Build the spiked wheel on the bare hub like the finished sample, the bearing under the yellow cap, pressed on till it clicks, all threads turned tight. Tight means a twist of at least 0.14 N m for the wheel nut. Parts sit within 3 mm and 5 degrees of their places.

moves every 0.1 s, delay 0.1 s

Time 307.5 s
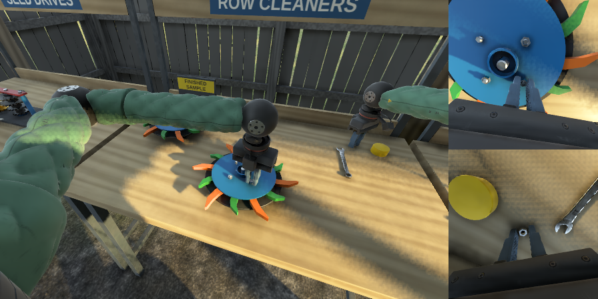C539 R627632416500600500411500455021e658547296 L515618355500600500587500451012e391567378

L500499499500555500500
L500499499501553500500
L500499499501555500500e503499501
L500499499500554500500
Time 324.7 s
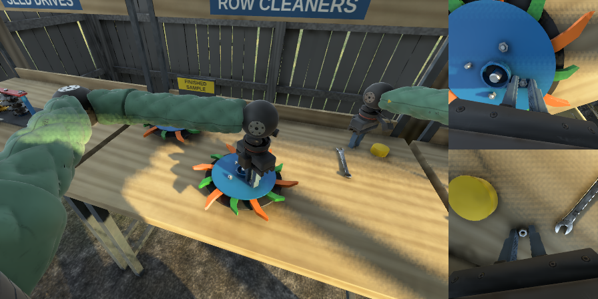C539 R627632416500600500411500455021e658547296 L515619355500600500554500416019e391567378

L499499499500444500500e502504500
L500498499500444500500
L500498499500444500500
L499499499500445500500
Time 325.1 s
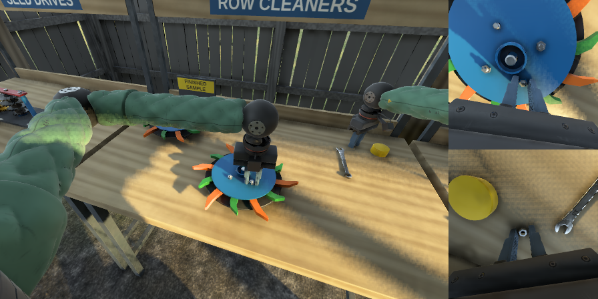C539 R627632416500600500411500455021e658547296 L515619355500600500599500484019e391568378

L499499499501457500500e502505500
L499499499501479500500
L500499499
hold
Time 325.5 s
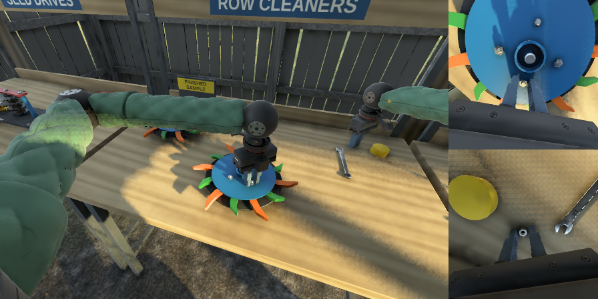C539 R627632416500600500411500455021e658547296 L515619355500600500590500543019e391570378

hold
L499498499500500500481
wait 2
L500499499
hold
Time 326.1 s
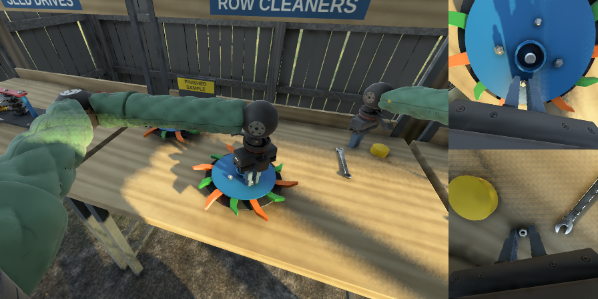C539 R627632416500600500411500455021e658547296 L515619355500600500590500543013e391570378

hold
L500499499500512499500
L500499499500532500500
L499499499500545500500e501499500
L499499499500550500500
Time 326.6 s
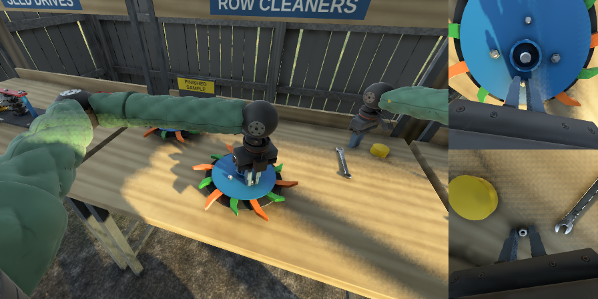C539 R627632416500600500411500455021e658547296 L515619355500600500596500529013e392570378

L499499499500550500500
L499499499500550500500e501497501
L500499499500551500500
L500499499500552500500
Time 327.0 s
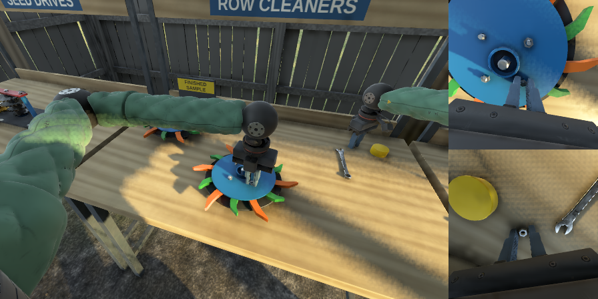C539 R627632416500600500411500455021e658547296 L515619355500600500586500449012e391568378

L500499499500551500500
L499499499500551500500e502499500
L499499499500551500500
L500499499500551500500
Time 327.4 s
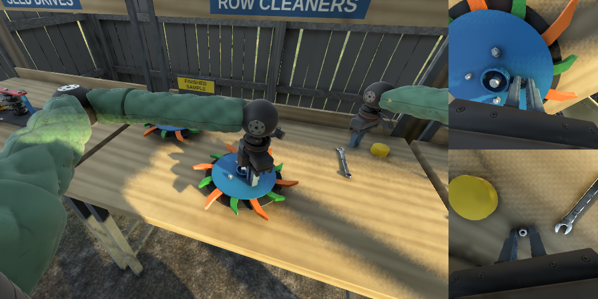C539 R627632416500600500411500455021e658547296 L515619355500600500526500403012e391567378

L500499499501552500500e503500501
L500499499501550500500
L500499499500550500500
L500499499500551500500e500498501
